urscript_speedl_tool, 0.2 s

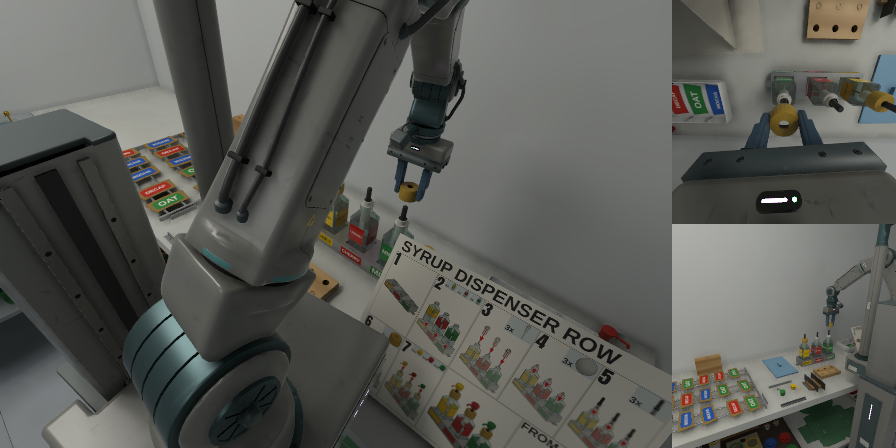R 178 387 582, 0 100 0, -81 0 58, 39. Base. Camera 648, 4 64 76, 100 -6 0

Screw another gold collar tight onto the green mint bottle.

speedl(in_tool([-0.003, -0.003, 0.011, -0.01, 0.02, 0.00]), a=5)
rq_move(189)
set_base([0.000, 0.000, 0.00])
